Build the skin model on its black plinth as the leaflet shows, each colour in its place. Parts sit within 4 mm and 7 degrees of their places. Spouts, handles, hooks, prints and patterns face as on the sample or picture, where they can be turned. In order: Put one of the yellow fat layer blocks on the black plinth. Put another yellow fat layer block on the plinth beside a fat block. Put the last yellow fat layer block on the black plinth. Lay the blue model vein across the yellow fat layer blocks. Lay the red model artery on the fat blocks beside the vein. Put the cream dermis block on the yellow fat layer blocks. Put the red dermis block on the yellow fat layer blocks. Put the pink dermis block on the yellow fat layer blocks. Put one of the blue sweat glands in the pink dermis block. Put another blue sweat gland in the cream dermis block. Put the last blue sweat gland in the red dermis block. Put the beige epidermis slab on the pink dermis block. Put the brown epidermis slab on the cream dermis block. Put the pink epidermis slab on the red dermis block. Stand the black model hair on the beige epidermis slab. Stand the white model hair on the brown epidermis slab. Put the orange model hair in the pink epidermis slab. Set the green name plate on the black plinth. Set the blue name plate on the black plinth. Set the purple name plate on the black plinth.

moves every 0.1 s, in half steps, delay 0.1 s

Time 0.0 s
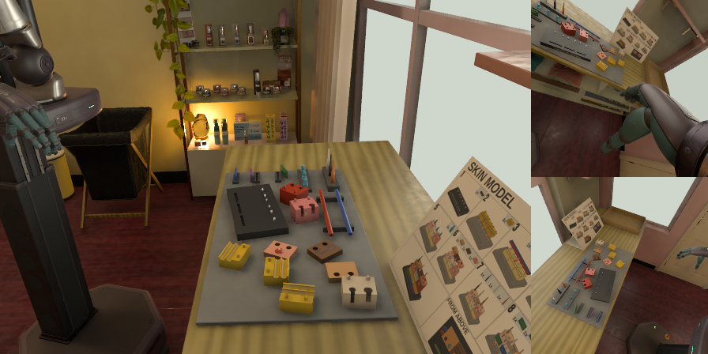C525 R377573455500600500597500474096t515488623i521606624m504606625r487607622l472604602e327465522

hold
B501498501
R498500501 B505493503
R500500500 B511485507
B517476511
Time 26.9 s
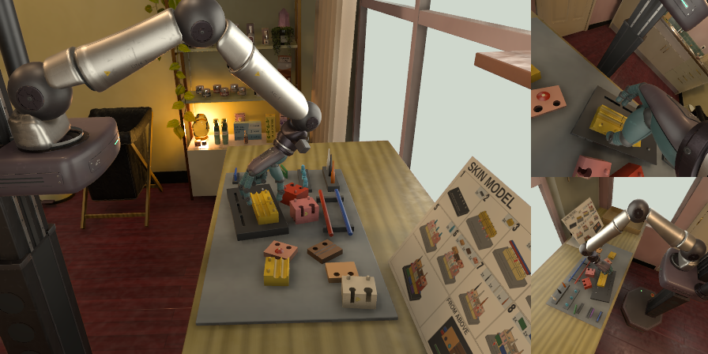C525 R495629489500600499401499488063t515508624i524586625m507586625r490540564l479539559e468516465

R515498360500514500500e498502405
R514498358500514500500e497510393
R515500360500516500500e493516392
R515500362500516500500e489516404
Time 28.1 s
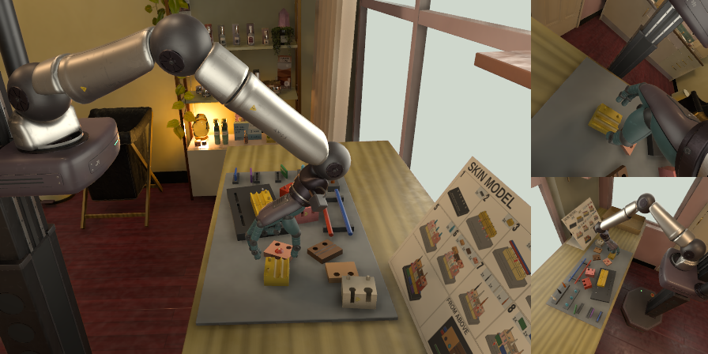C525 R502634437500600500400500507063t515508624i524586625m507586625r490540566l479539559e465524430

hold
hold
hold
hold
hold
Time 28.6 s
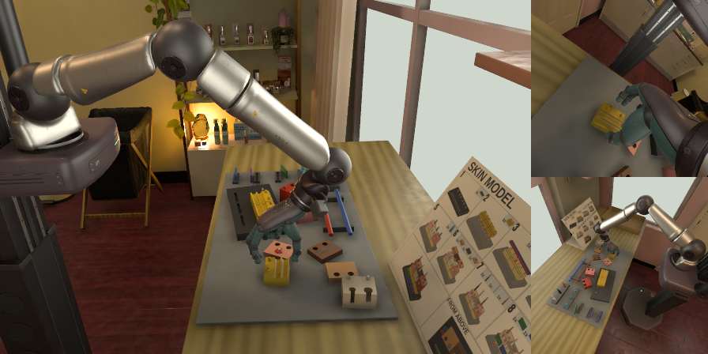C525 R502636437500600500400500507063t515508624i524586625m507586625r490540566l479539559e466525430

hold
R496500501
hold
hold
R498498501
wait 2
R498508501
R498518501
R498532501
R498542501499498498500t500506500i500494500m500495500
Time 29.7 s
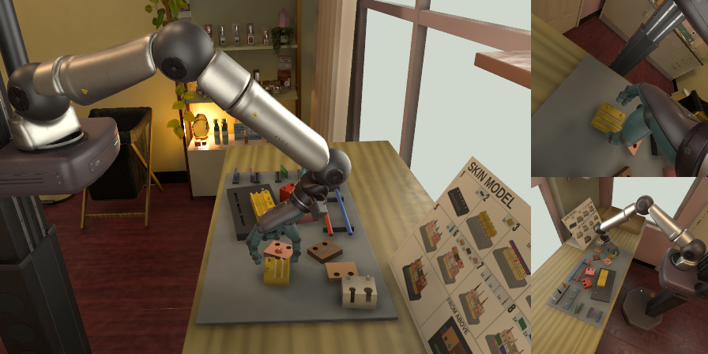C525 R502637438500600500400500507063t515508624i524586625m507586625r490540566l479539559e466526430

R498540501
R498530501m500495500
R498518499t500504500i500495500m500495500
Rt500504500i500495500m500495500
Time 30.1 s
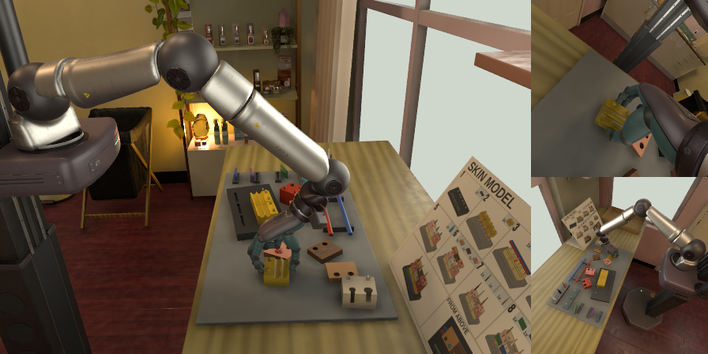C525 R502643438500600500400500506053t515513624i524580625m507581625r490540566l479539559e467530430

Rt500499500i499500500m500495500
Rt501510499i499496500m499496499r500500499
R498500501t502523497i499491499m499492498r500500497l500500498
Rt503533493i499486498m499488496l501500497
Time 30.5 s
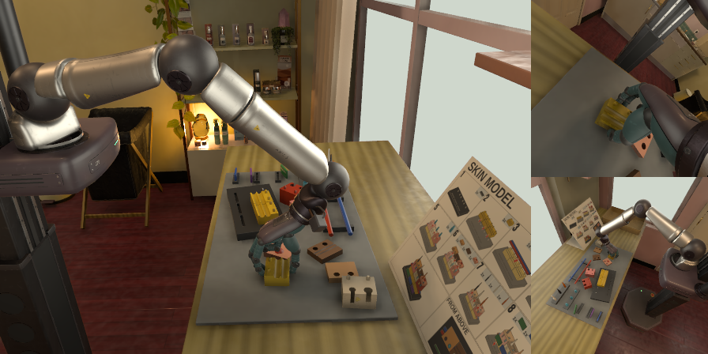C525 R502644437500600500400500506050t515513624i524578625m506578625r490540565l479539559e467531430

R498494501t502530493i499486497m500487496r500500497
R498486501500502500500t502531492i499483497m500484496r500500497l501501497
R497472505500506500500
R495458512500512500500r500500497l500500498
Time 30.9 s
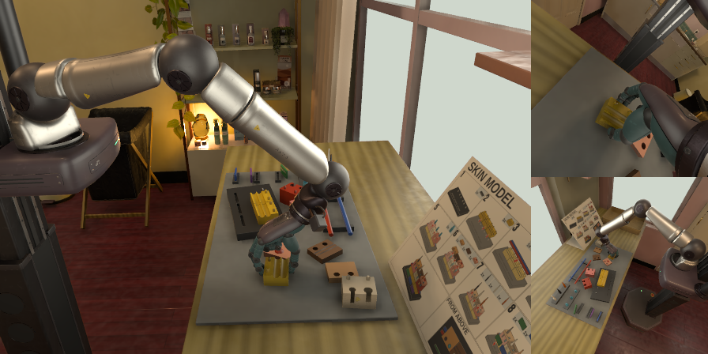C525 R502643438500600500400500507048t515516624i524578625m506578625r490540561l479540555e467530430

R494440524500524500500r500501497l500500498
R493428537500534500500
R492424548500544500500r500501498l500501498
R491430552500550500500
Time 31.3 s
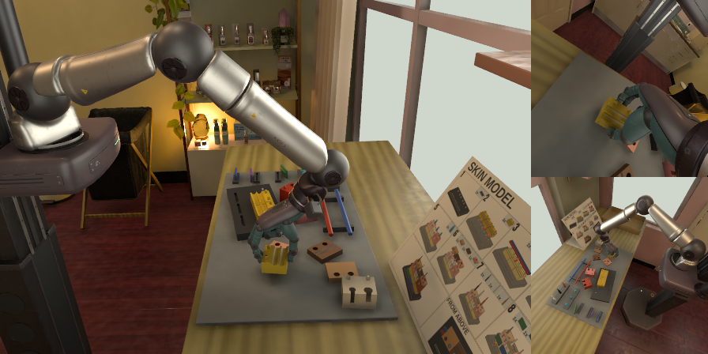C525 R501634441501600500402501520047t515516624i524578625m507578625r490541558l479540553e465522429

R489448554501552502500r500501498l500501498
R489466554501552502500
R490482556500552500500
R492490556502552499500r499501499l500501500
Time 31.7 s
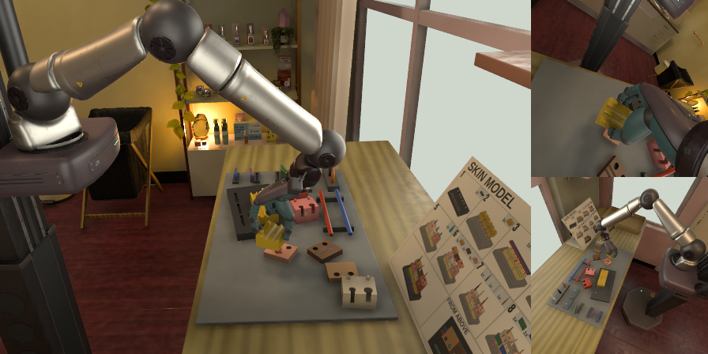C525 R500626450500600499411500546047t515515624i524578625m507578625r490542556l478541551e462516428

R490496556502554499500
R490498556502554499500
R490498556500554500500
R490498556500552500500
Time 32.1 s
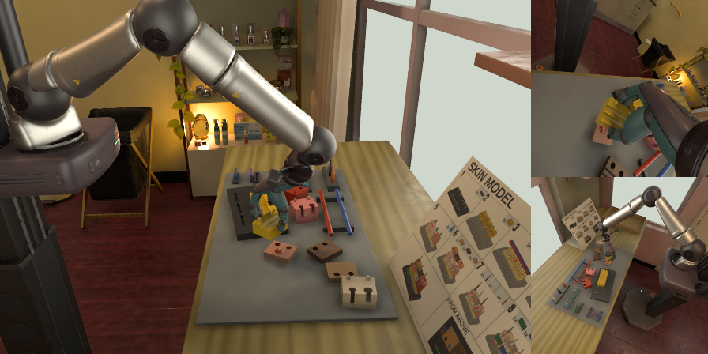C525 R499626459500600500428500569047t515515624i524578625m507578625r490542556l478542551e460513426

R490498556500552500500
R489498554502552499500
R489498554502552499500
R489498554502552499500
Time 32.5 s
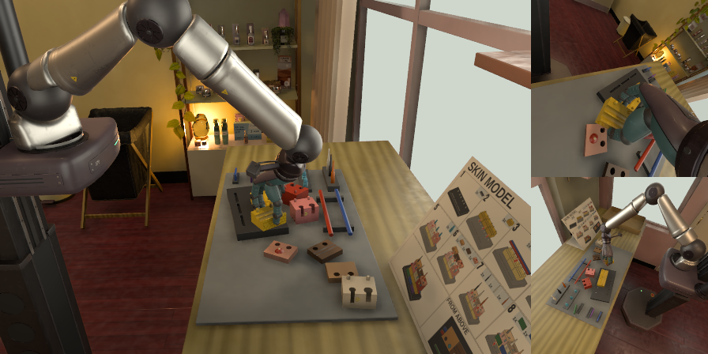C525 R498626468500600500451500587047t515515624i524578625m507578625r490542556l478542551e458509426

R491498554500552500500
R490498556500554500500
R490498556500554500500
R490498556500554500500
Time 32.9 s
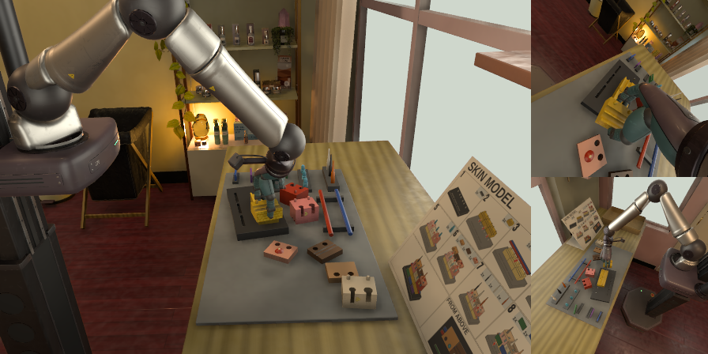C525 R496626477499600500477500597047t515515624i524578625m507578625r490542556l478542551e456506426

R489498554499552498500
R489498554499552498500
R489498554501552498500
R489498554502552499500
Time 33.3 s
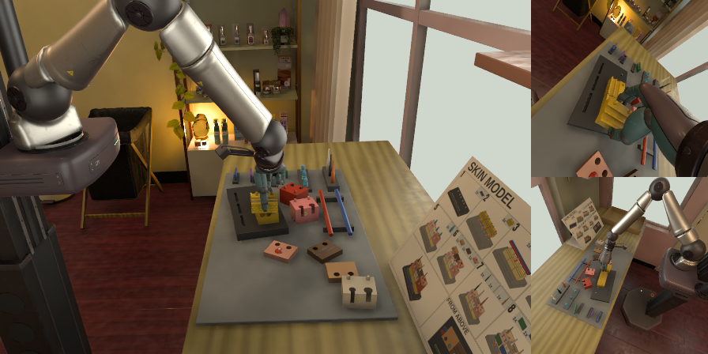C525 R495626486500600499506501600047t515515624i524578625m507578625r490542556l478542551e455503427

R489498554502552499500
R489498554500552500500
R489498554500552500500
R488498557500554500500
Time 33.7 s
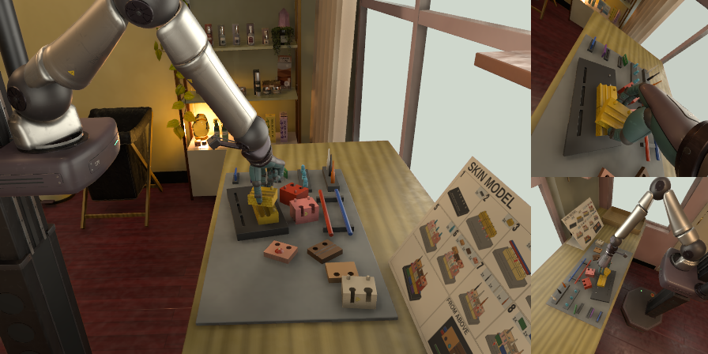C525 R494626493500600500531500595047t515515624i524578625m507578625r490542556l478542551e455503427

R489498554500554500500
R489498554500554500500e518530499
R489498554499552498500e522538498
R489498554500552500500
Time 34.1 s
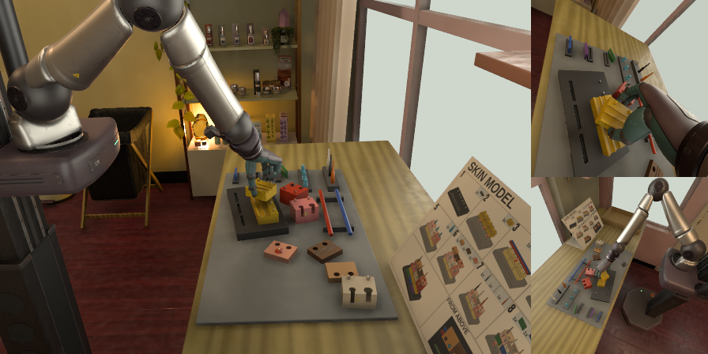C525 R493626502499600500557500582047t515515624i524578625m507578625r490542556l478542551e457505428

R489498554500552500500
R489498554500552500500
R489498554499552498500e533544539
R488500555499552498500
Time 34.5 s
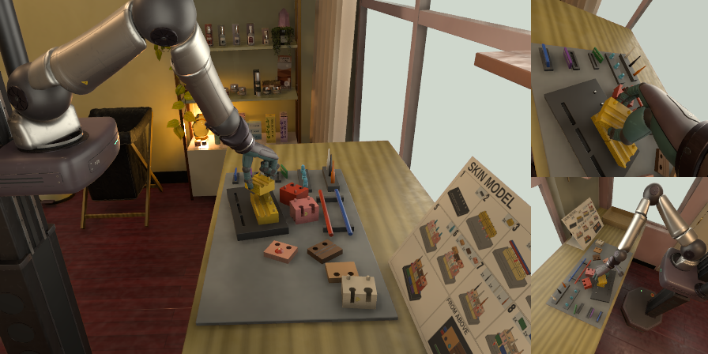C525 R491626512499600500580500560047t515515624i524578625m507578625r490542556l478542551e462513432

R489500554499552498500
R489502554499552498500
R490514548500548500500
R492526541500540500500
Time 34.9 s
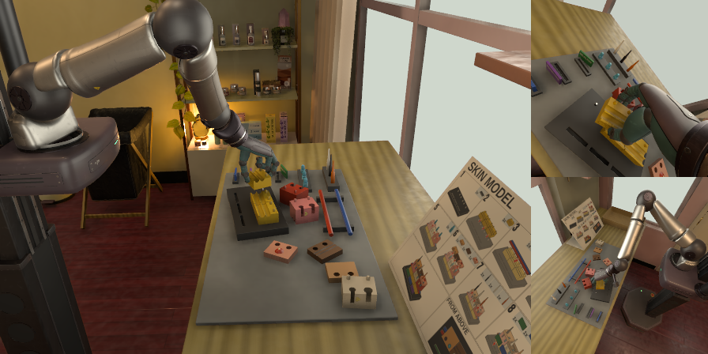C525 R490626521500600500594500535047t515515624i524578625m507578625r490542556l478542551e467519442

R494538526500528500500
R496544516499516498500
R497538505e513540517
R496528501
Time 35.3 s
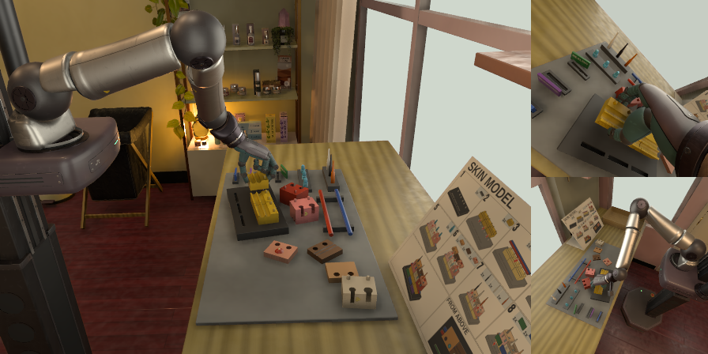C525 R489632526500600500598500520047t515515624i524578625m507578625r490542556l478542551e470525449

R498514499
R498506499500500500500
hold
hold
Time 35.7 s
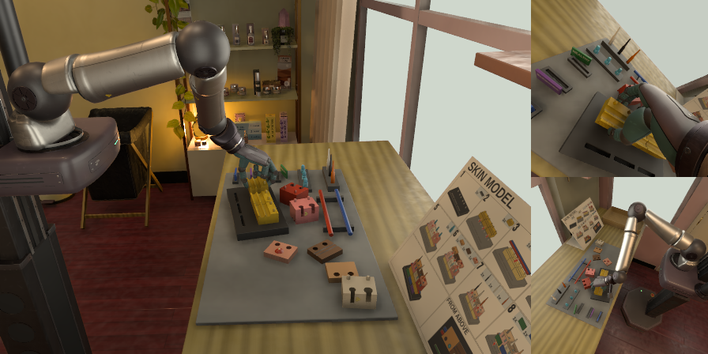C525 R489635526500600500598500520047t515515624i524578625m507578625r490542556l478542551e471528449

hold
Rt504531492i497483497r500501500
hold
hold
R499498496
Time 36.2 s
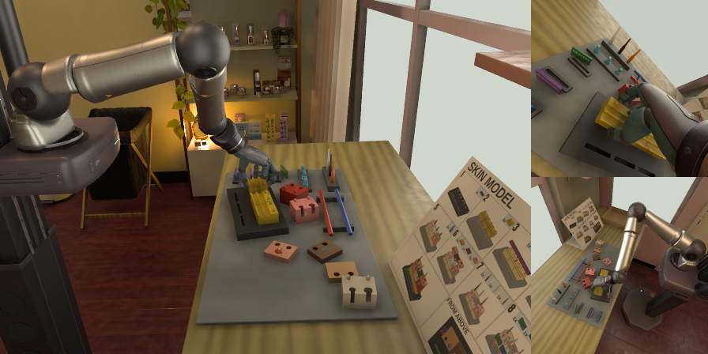C525 R489635526500600500598500520047t516515624i523578625m506578625r490543556l478542551e471528449

hold
hold
R499498496t501531492i499483497m500485496
R498500494501496502500
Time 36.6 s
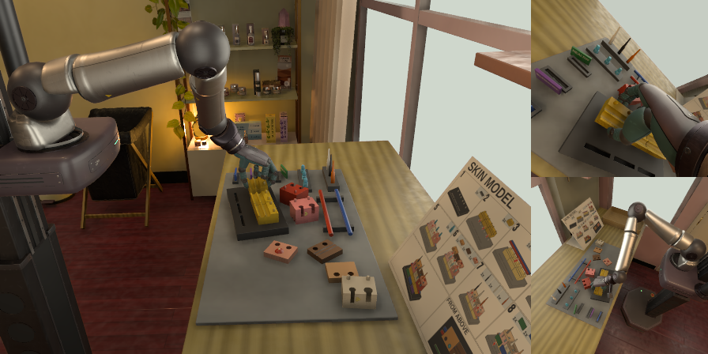C525 R489635526500600500598500520047t516515624i523578625m506578625r490543556l478542551e471528449

R500504494
R498508494499496502500
R499510496
R498510499
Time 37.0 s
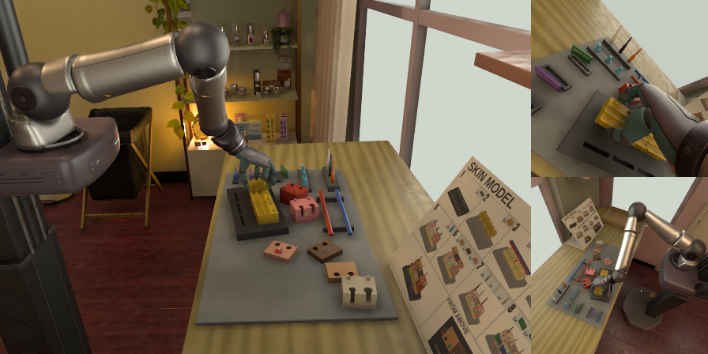C525 R490636525499600500598501522047t516515624i523578625m507578625r490543556l478542551e471528448

R498512499
R498512499
R499512496
R499512496t500531492
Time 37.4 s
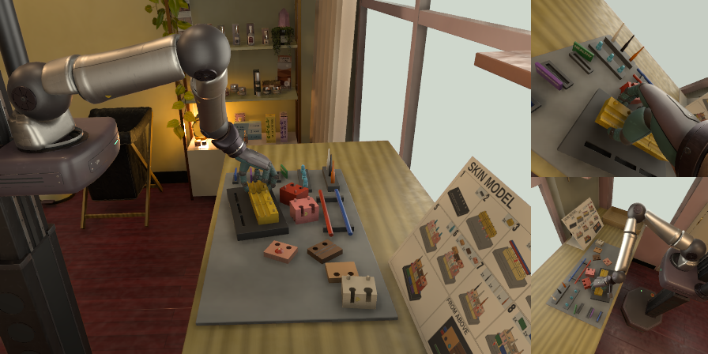C525 R489638525499600499598501522047t516515624i523578625m507578625r490543556l478542551e471529449

R499510498
hold
hold
hold
R499506496t500516498i500492499m500493499
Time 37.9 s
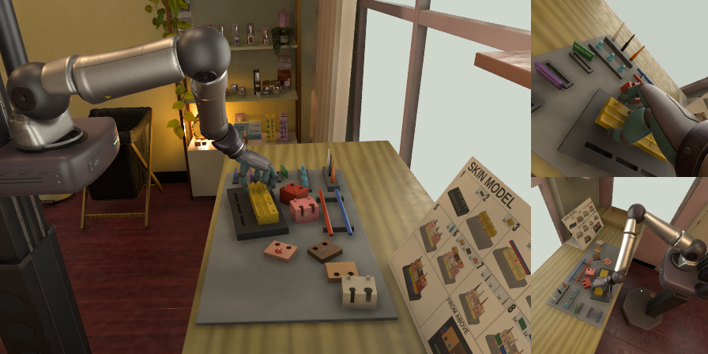C525 R490638525499600500598501522048t515515624i523577625m507577625r490543556l478542551e471530449

R499502496t500501500i500501500m500500501
R497500497t500498500i500502500m500502500
R497498497t500497500i500504500m500504500
R497488497t500493499i500508500m500508499r500499502l500499501
R499476496t500494500i500508500m500508500r500500504l501498505
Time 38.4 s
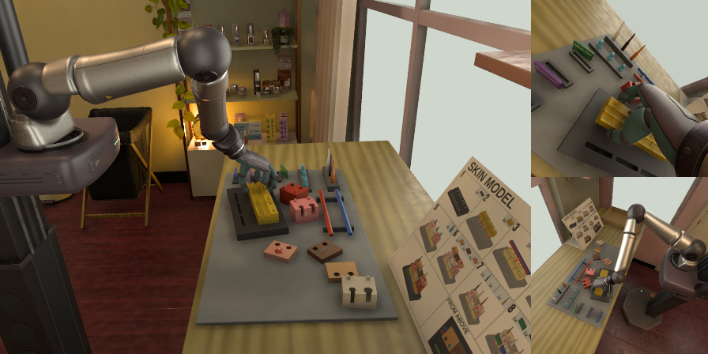C525 R490639525499600499598501522057t515510624i523582625m507582625r490543556l478542551e471529449

R503458495t500497500i500503500m500504500r500499504l500499503e492472486
R513446493500502500500r500497504l501498504
R535446485500504500500r500498504l501498503
R559458474500506500500t500501500r500499504
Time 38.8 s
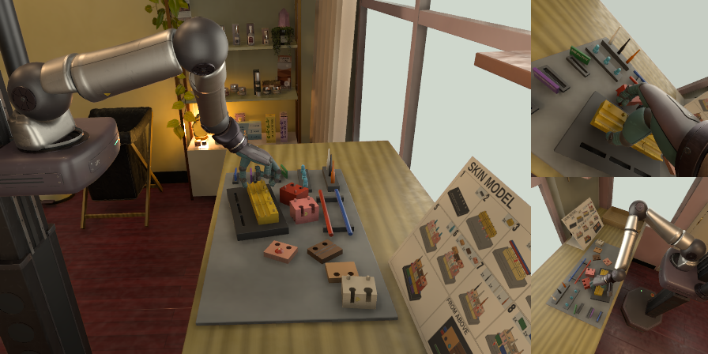C525 R492632524499600499598501521064t515507624i523585625m507586625r490540562l478539556e470524447

R589474462502510499500r500501503e490482470
R610486453502512499500t500507500i500494500m500494500r500500503l500501502e494496469
R625492447502514499500t500513500i500488500m500488500e497504472
R632496445501514498500t500512500i500488500m500488500e499510480
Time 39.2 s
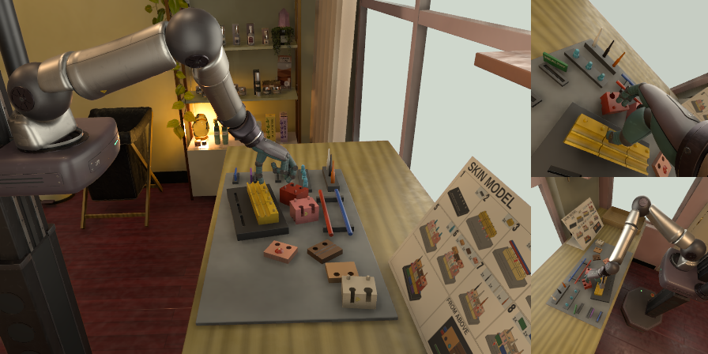C525 R507629518499600500599501515052t515513624i523580625m507581625r490540566l479539559e468522442

R636498444499514498500t500511500i500488500m500488500e502518485
R636498442499514498500t500509500m500489500
R636498442499514498500t500508500i500495500m500495500
R632500443501514498500t500503500i500496500m500496500
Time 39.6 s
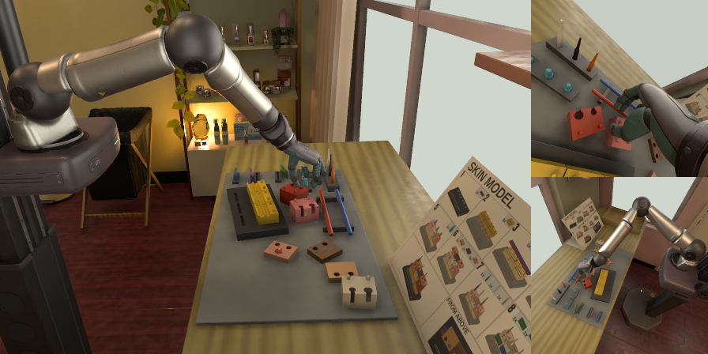C525 R529629509499600500600501508027t515526624i523568625m507567625r490540566l478539559e469525441

R617508451501512498500i501500500m500499500
R599520458501512498500t500504499i500497499m499496499r500500499
R570534469t500499500i500499500m500499500r501500500
R544540478t500505499i499497500m500497499r500500499e511552510
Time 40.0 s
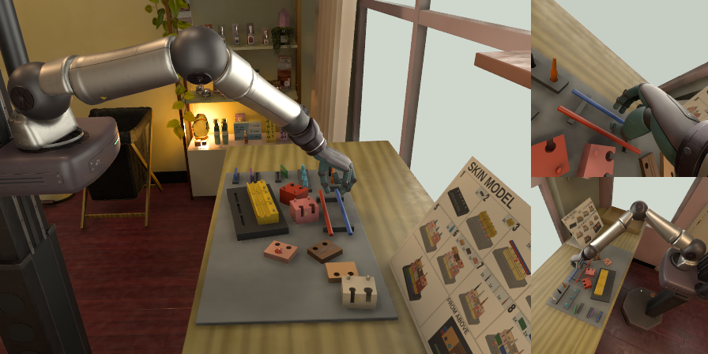C525 R545631503499600500600501502022t515528624i524566625m506565625r490540566l478539559e470529442

R522536488499502498500t501510498i499495499m500496499r500500497l500500497
R509528494t500499500i500501500m500501500r499500500l501500500
Rt500497501i501502500r500500501l500500501
Ri501503501
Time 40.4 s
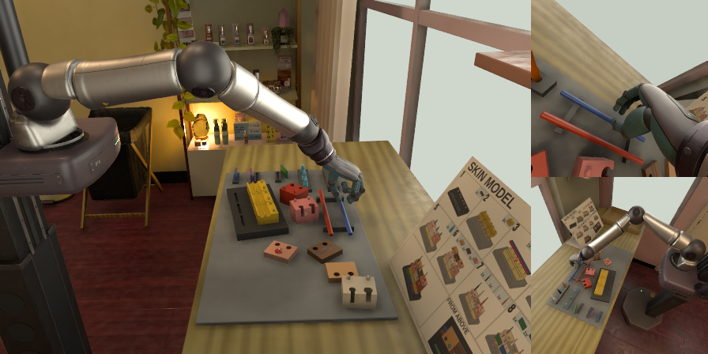C525 R549636501500600500600500501016t515532623i523563625m506563625r490540565l479539558e471535443

hold
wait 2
R498506499
R498514499
R496524499
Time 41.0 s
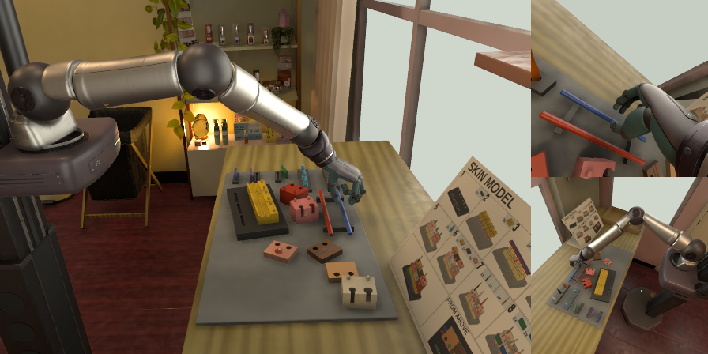C525 R549637501500600500600500500022t515528624i524565626m506565625r490540566l478539560e471536443

R496530499t500505500i500494500m500496500
R498530499
R498522499t500505500i500494500m500496500
R498512499t500505500i500494500m500496500
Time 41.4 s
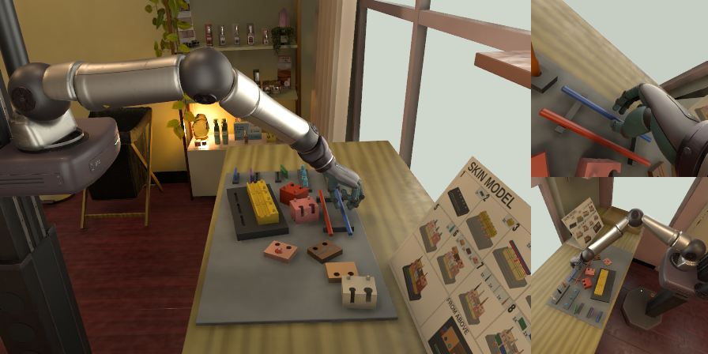C525 R549642501500600500600500500014t515532624i524560626m506562625r490540566l478539560e472540445

R498506499t500504500i500494500m500496500
Rt500502500i500494500m500495500
Rt500499499i499499499m500495500
Rm500495500
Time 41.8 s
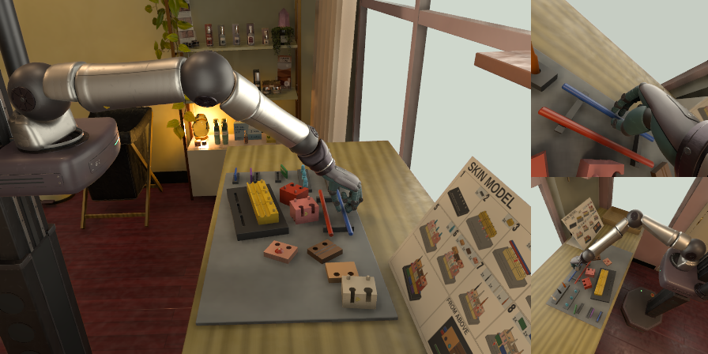C525 R549643501500600500600500500008t515534625i525556627m506557625r490540566l478539560e472540445

Rt500507498i499495498m500500499
R496496499t501512497i499493498m500499498r500500498l501500498
R496488499t501516496i499492498m499497498r500500497
R494476500t501514496m499496498l501500497
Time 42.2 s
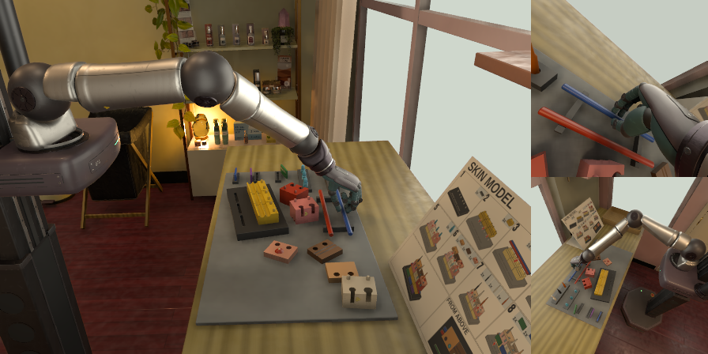C525 R549643501500600500600500500006t515535624i524556626m507557625r490540565l479539559e472540445

R487460499500498500500i498491497r500500497
R468444502500496500500t501512497m500495498r500500497l501500498
R445434504500494500500r500500497l500500498
R415434508500492500500e480430464
